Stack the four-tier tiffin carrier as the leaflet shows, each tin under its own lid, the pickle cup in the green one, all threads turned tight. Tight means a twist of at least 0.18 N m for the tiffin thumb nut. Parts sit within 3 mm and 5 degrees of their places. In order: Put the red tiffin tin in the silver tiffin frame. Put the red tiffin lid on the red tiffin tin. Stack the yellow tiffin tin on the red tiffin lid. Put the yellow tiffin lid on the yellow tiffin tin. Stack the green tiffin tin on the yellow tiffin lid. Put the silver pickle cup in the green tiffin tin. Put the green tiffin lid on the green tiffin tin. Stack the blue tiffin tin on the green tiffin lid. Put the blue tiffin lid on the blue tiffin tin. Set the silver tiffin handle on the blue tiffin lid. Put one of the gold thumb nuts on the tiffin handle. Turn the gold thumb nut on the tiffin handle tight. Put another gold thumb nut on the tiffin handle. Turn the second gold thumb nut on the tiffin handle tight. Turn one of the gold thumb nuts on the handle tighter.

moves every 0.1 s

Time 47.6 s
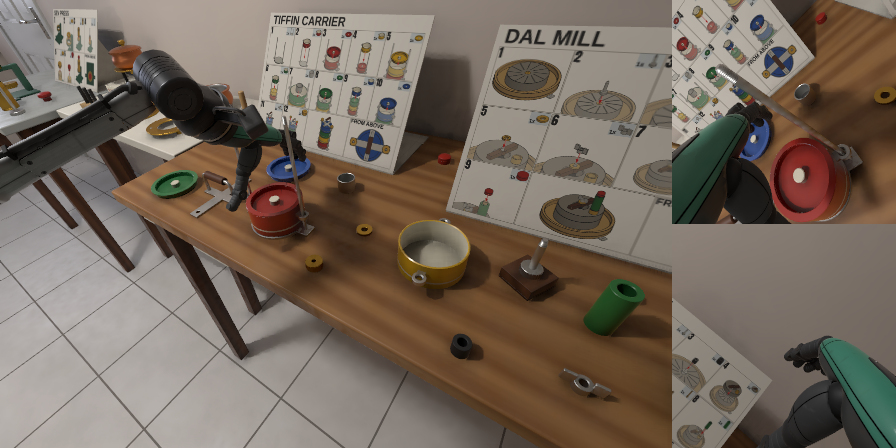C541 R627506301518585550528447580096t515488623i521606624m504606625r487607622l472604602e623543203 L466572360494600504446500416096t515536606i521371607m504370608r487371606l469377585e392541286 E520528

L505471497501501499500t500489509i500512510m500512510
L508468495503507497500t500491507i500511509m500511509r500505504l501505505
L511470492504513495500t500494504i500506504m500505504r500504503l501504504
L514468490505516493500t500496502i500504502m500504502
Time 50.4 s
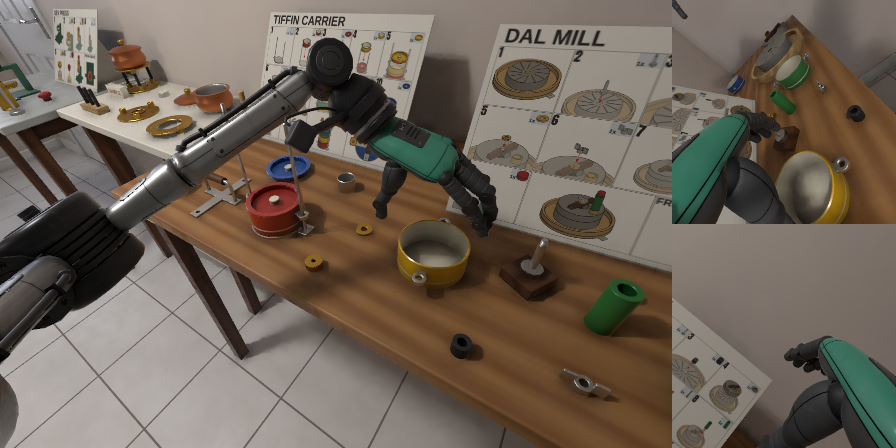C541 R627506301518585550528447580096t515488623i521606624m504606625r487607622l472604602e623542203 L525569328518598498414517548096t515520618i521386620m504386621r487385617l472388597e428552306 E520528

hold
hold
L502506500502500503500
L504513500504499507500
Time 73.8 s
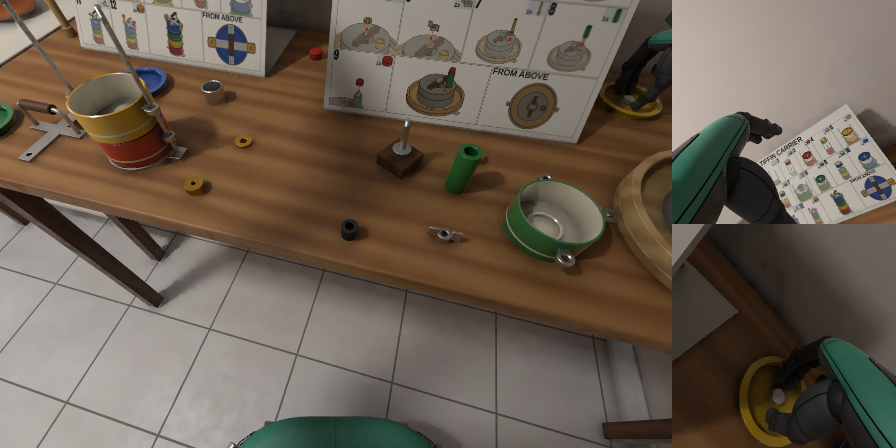C556 R631582373507600500508500600028t515525624i523569626m506568626r490540566l479539560e612539267 L426493346510582556486557419096t515519619i521391623m504387622r488387618l472389597e377523250 E500542

hold
hold
hold
R501500499
R501501500
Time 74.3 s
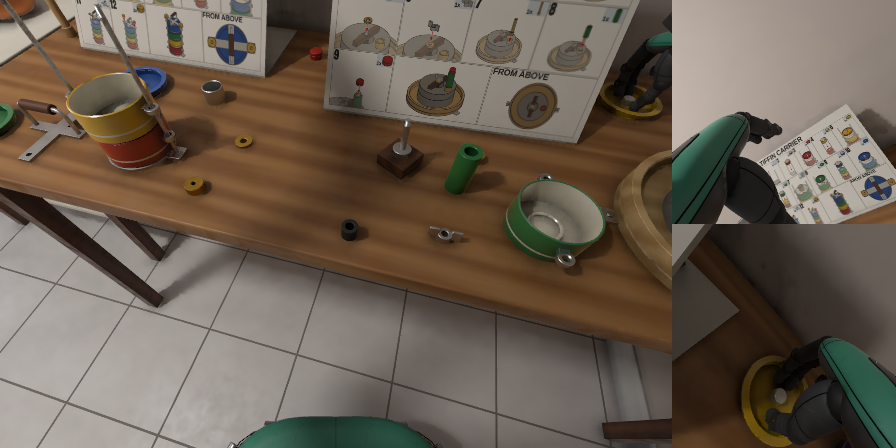C556 R631583373507600500508499600028t515525624i523569626m506568626r490540566l479539560e612539267 L426493346510582556486557419096t515519619i521391623m504387622r488387618l472389597e377523250 E500542

R500501500
hold
R500501500499500500500
hold
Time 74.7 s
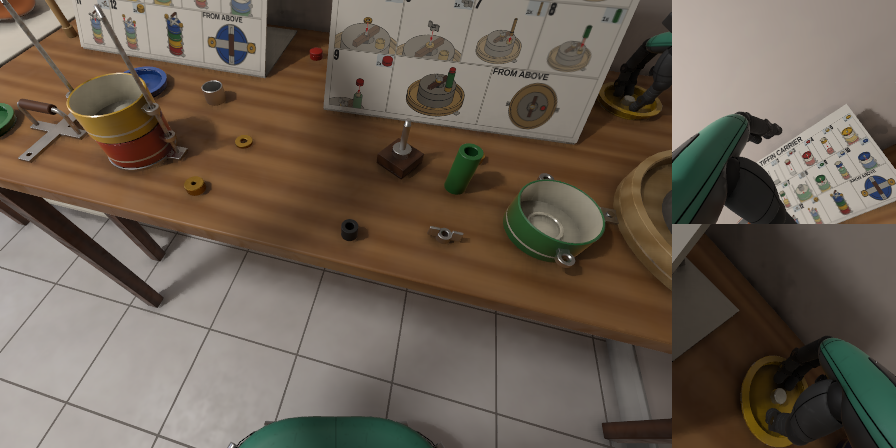C556 R631583374507600500508500600028t515525624i523569626m506568626r490540566l479539560e612539267 L426493346510582556486557419096t515519619i521391623m504387622r488387618l472389597e377523250 E500542

hold
Rt500505500i500494500m500494500
hold
Rt500505500i500494500m500494500
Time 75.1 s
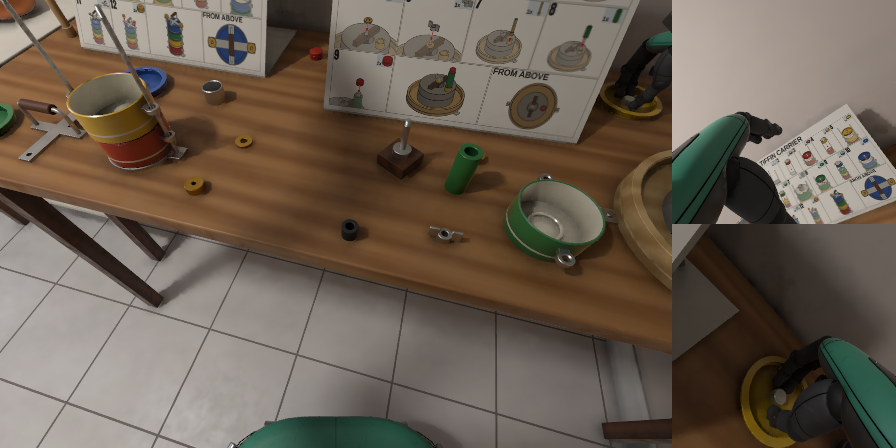C556 R631583374507600500508500600019t515529624i523564626m506563626r490540566l479539560e612539267 L426493346510582556486557419096t515519619i521391623m504387622r488387618l472389597e377523250 E500542

R500501499t500504500i500494500m500494500
Rt500504500i500494499m500494499
Rt500504500i500493499m500500499
Rt500499500i500494500m500501499
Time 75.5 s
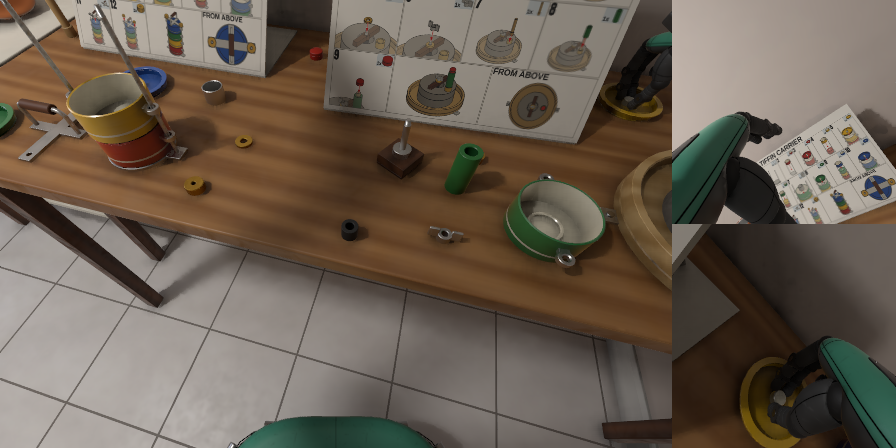C556 R631583373507600500508500600012t515532625i524558626m506561625r490540566l479539560e612539267 L426493346510582556486557419096t515519619i521391623m504387622r488387618l472389597e377523250 E500542

Rt500502499i500500499m500497499
Rt500507498i499499499m500495499r500500498l500500499
R500502500t501510498i499499499m500495499r500500497l501500497
Rt501507498m500497499
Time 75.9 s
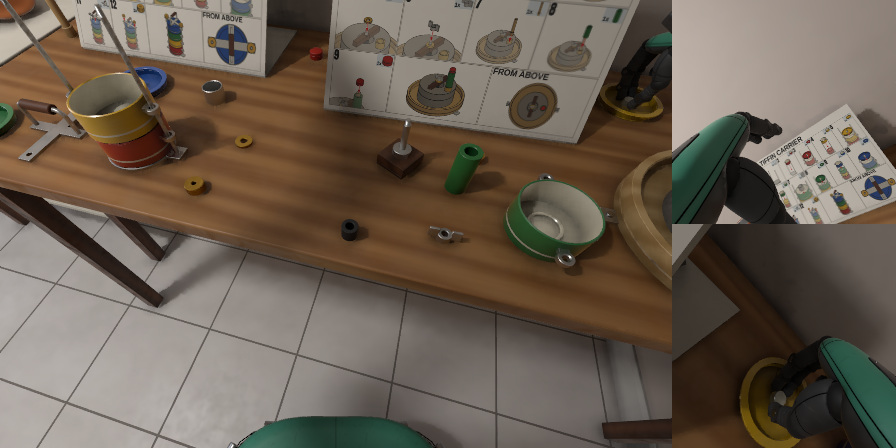C556 R631583373507600499508500600011t515533624i523558625m506560625r490540564l479539558e612539267 L426493346510582556486557419096t515519619i521391623m504387622r488387618l472389597e377523250 E500542

Rt501508498m500496499r500500497l501500497
Ri500497499r500500497
Rt501509498m500495498r500500497l500500498
Rr500500497l500500498
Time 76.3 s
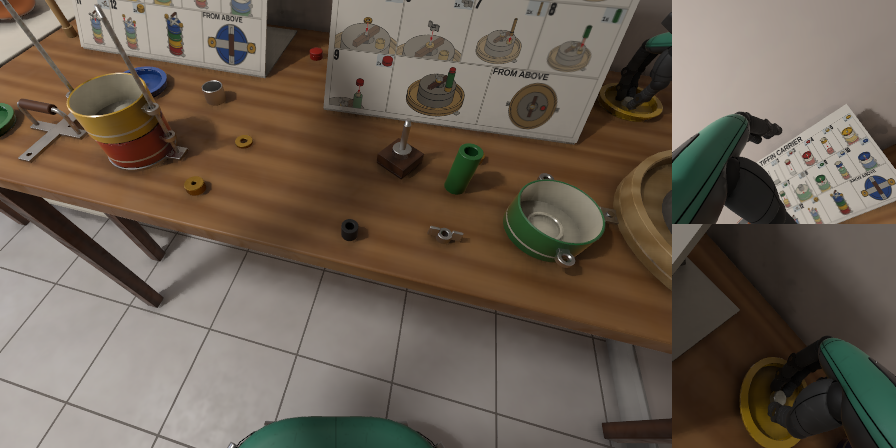C556 R631583373507600499508500600010t515533624i524557625m506559625r491540561l479539555e612539267 L426493346510582556486557419096t515519619i521391623m504387622r488387618l472389597e377523250 E500542

Rl500500498
Rr500501497l500501498
hold
hold
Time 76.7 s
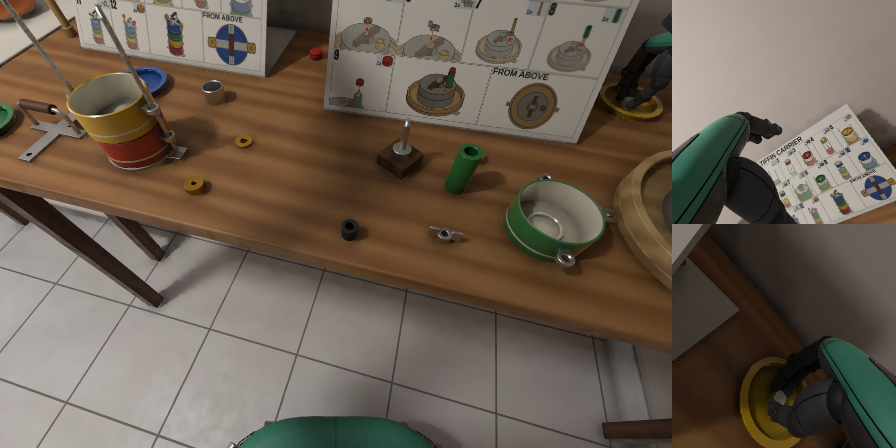C556 R631583373507600499508500600010t515533625i524557625m506559625r491541558l479540553e612539267 L426493346510582556486557419096t515519619i521391623m504387622r488387618l472389597e377523250 E500542

R500496500r499501499l500501498
R500490499
R500478495
R499469487r500501499
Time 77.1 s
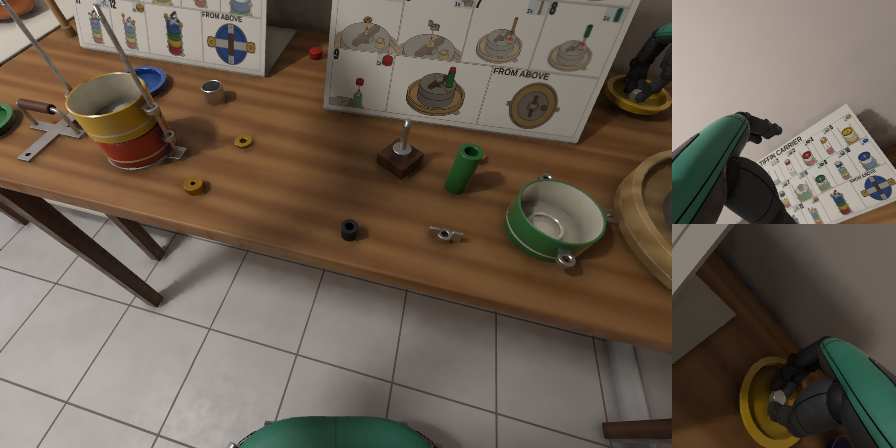C556 R631577372507600499508500600010t516533625i524557625m506560626r490542557l478541551e613538266 L426493346510582556486557419096t515519619i521391623m504387622r488387618l472389597e377523249 E500542

R498463475
R497462466500499500500
R495462462
R489464463500499501500
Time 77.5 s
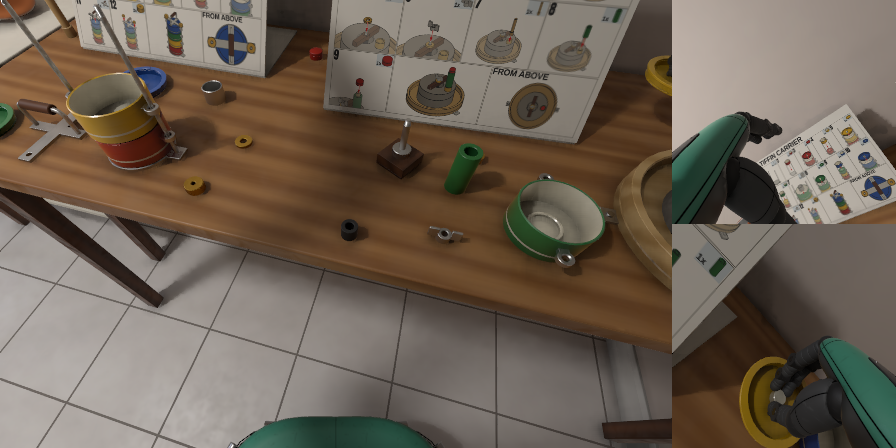C556 R629561358508600500507499600010t516533625i524557625m506560626r490542556l478541551e621534254 L426493346510582556486557419096t515519619i521391623m504387622r488387618l472389597e377523250 E500542

R476468469
R463474477499498501500
R453481485
R449487491
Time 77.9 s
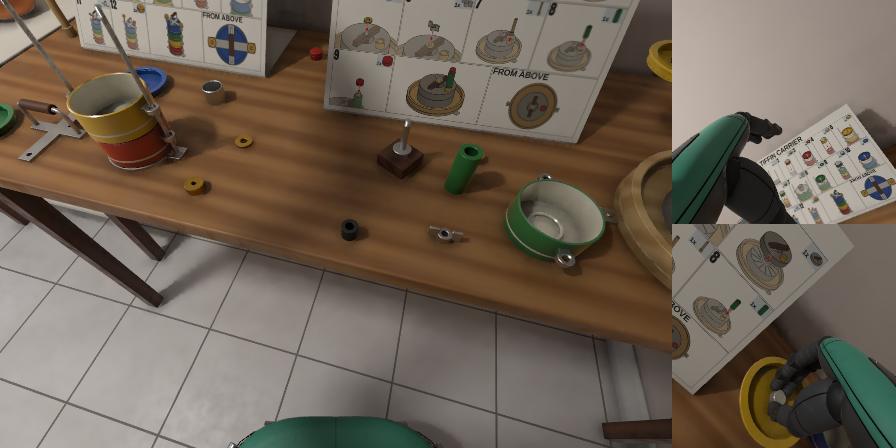C556 R613551349507600500505499600010t516533625i524557625m506560626r490542556l478541551e625531246 L426493346510582556486557419096t515519619i521391623m504387622r488387618l472389597e377523250 E500542

R446489494499499500500e497498508
R446488494
R447488493500499501500
R447489493500499501500
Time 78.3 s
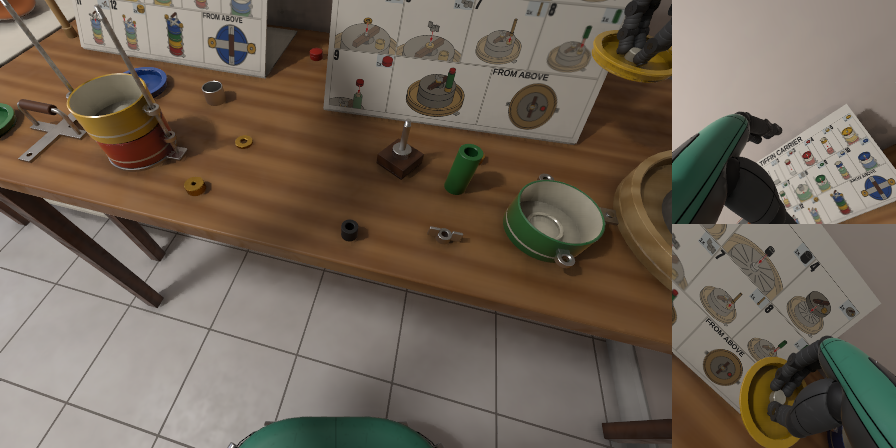C556 R590547346507600500504499600010t516533625i524557625m506560626r490542556l478541551e623531251 L426493346510582556486557419096t515519619i521391623m504387622r488387618l472389597e377523250 E500542

R447488494
R447488494500499500500
R447489494e485497526
R447490494499499500500
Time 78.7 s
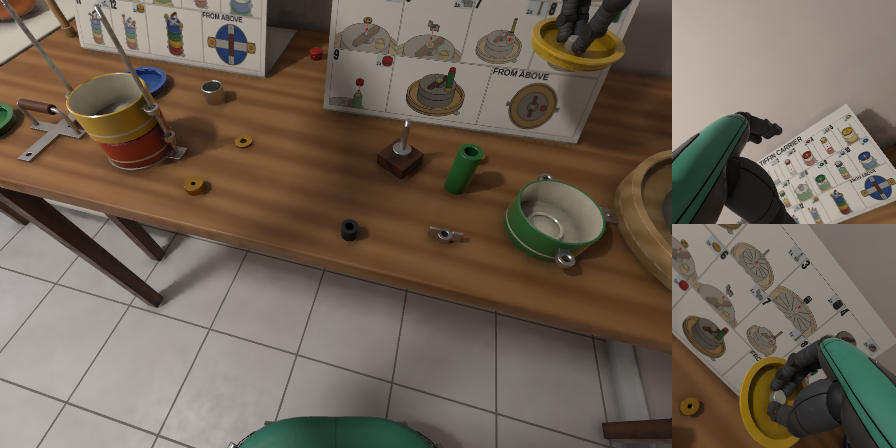C556 R570543344507600501503499600010t516533625i524557625m506560626r490542556l478541551e617530262 L426493346510582556486557419096t515519619i521391623m504387622r488387618l472389597e377523250 E500542

R447493493499499500500
R447495493500498500500
R447498493
R447500494
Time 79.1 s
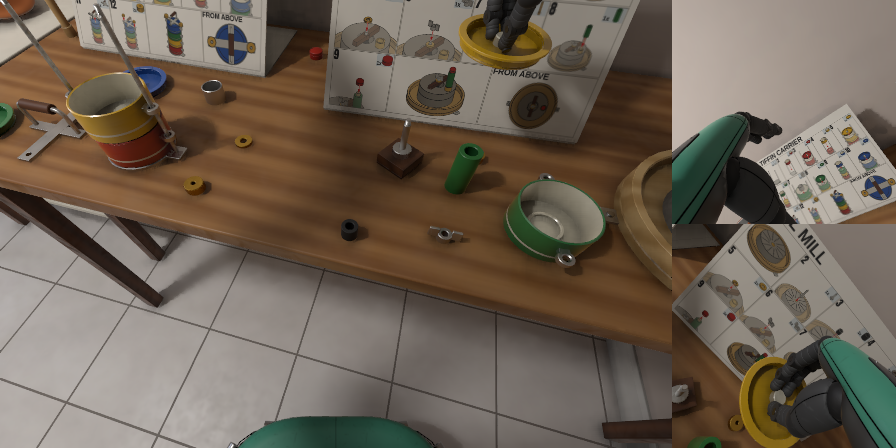C556 R544540341507600500501500600010t516533625i524557625m506560626r490542556l478541551e607530274 L426493346510582556486557419096t515519619i521391623m504387622r488387618l472389597e377523250 E500542

R447503494500499500500t499508497i499498499m500494497e470496526
R447505493e469496524
R447507493500499500500e466498523
R447508493e464499521
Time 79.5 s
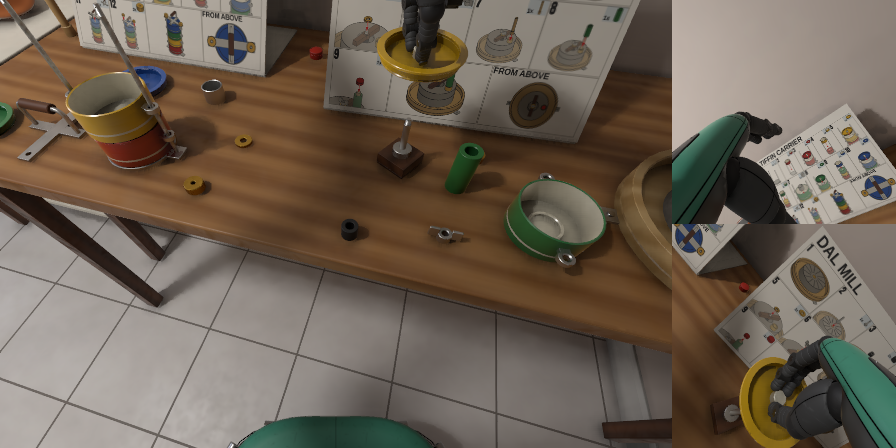C556 R521543338508600500500500600011t515533624i523557625m507559625r490542556l478541551e593529285 L426493346510582556486557419096t515519619i521391623m504387622r488387618l472389597e377523250 E500542

R447508493500499501500
R448508493
R447509493500499500500
R447509494
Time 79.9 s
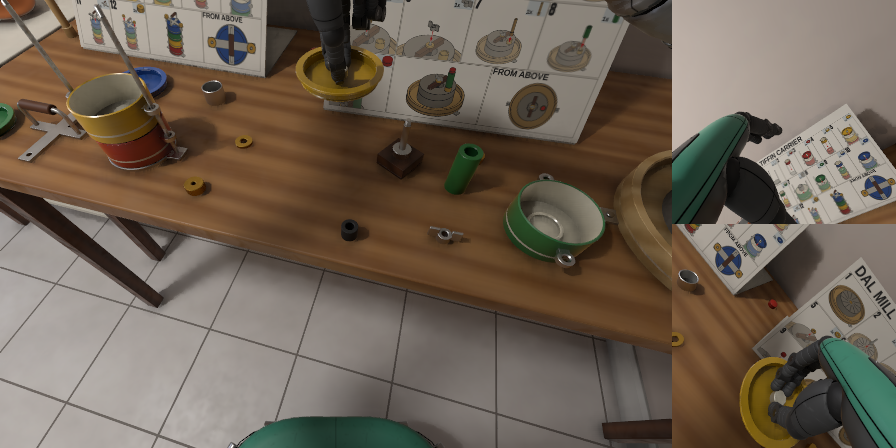C556 R501547336507600500499500600011t515533624i523557625m507559625r490542556l478541551e576529293 L426493346510582556486557419096t515519619i521391623m504387622r488387618l472389597e377523250 E500542

R447509493501498500500e458494509
R449508493e462484505
R453507493e465477502
R459506495e468481500
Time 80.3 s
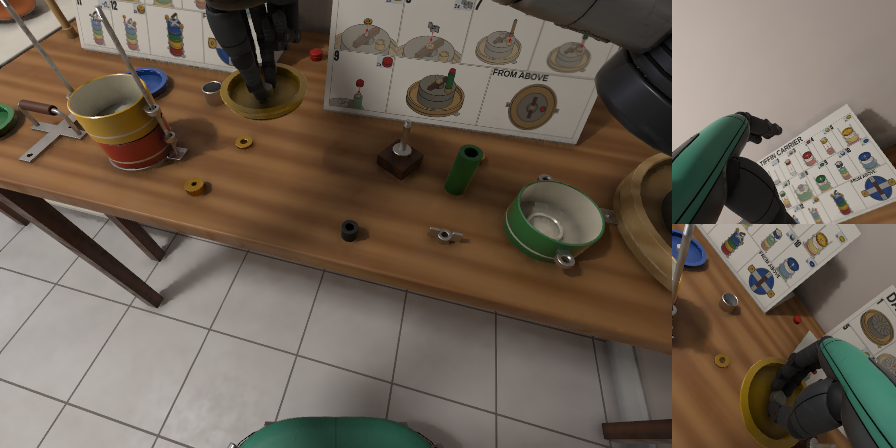C556 R477551333508600500498500600011t515533624i523557625m507559625r490542556l478541551e558523295 L426493346510582556486557419096t515519619i521391623m504387622r488387618l472389597e377523250 E500542

R470505496500499501500
R481503498
R491501499
hold
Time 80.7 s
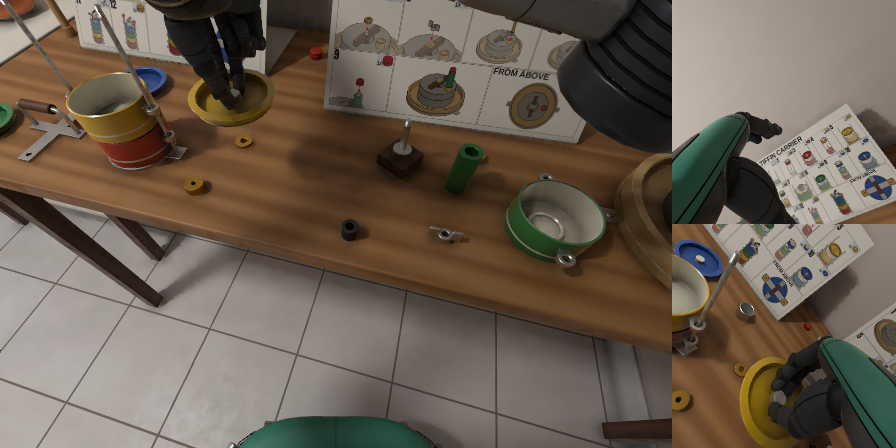C556 R470552332507600500497500600011t515533624i523557625m507559625r490542556l478541551e550521295 L426493346510582556486557419096t515519619i521391623m504387622r488387618l472389597e377523250 E500542

hold
hold
L500499500
R500494499e498501499 L500495499501500500500e501499501
R500487499e496501496 L500487497e502495502
